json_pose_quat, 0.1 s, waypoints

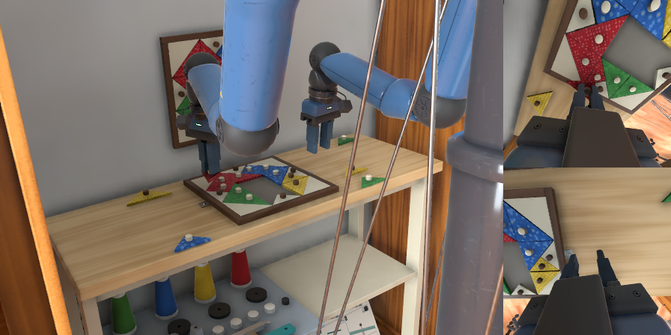R 506 -192 61, 10 2 -99, 14 -99 0, 36. L 533 101 70, 0 1 -100, -94 -34 0, 12. Base. Camera -442 573 490, 80 -48 -37, -53 -85 -6
{"right": {"position": [0.506, -0.192, 0.061], "rotation": [0.004, -0.996, -0.070, -0.052], "gripper": 0.036}, "left": {"position": [0.533, 0.101, 0.070], "rotation": [0.002, -0.817, 0.577, 0.001], "gripper": 0.012}, "base": [0.000, 0.000, 0.000]}

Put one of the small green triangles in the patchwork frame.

{"right": {"position": [0.521, -0.217, 0.061], "rotation": [0.002, -0.994, -0.100, -0.032]}, "left": {"position": [0.531, 0.084, 0.070], "rotation": [0.002, -0.745, 0.667, 0.001], "gripper": 0.000}}
